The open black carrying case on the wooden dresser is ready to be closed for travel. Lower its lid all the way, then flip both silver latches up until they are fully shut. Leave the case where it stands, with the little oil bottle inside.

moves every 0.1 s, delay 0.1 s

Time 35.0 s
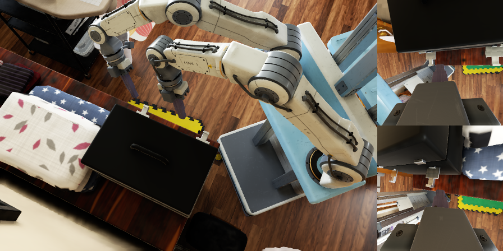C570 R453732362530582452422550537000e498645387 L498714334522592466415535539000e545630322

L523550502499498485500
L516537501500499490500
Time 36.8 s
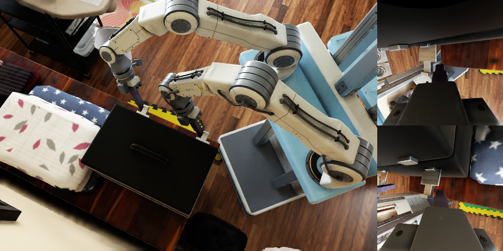C570 R459745354530582451422550537000e497647382 L513745329539586466422550537000e538643325

R503478497 L502478497
R502474496 L500473494
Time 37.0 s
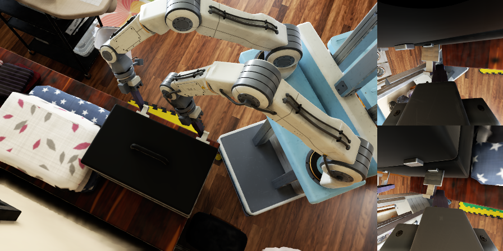C570 R459743353530582452422550537000e497645382 L514743329539586466422550537000e539641325

R502472493 L500471491
R501472491 L499471488
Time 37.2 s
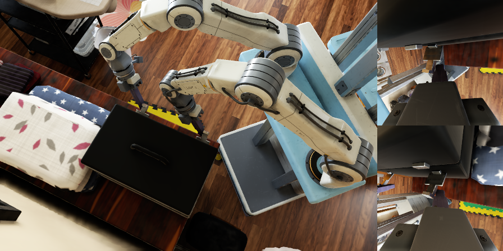C570 R459739353529582452422550537000e499642382 L514738328538586467422550537000e540638324

R500474488 L499474487
R498476486 L498477485
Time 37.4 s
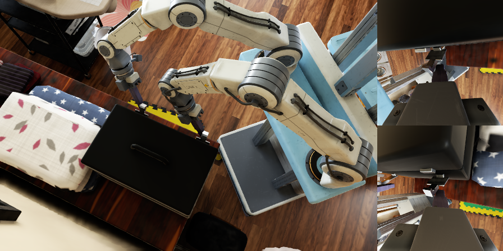C570 R459734351530582452422550537000e500640381 L513734326539586466422550537000e541635322

R495481486 L497482486
R495486488 L496487488
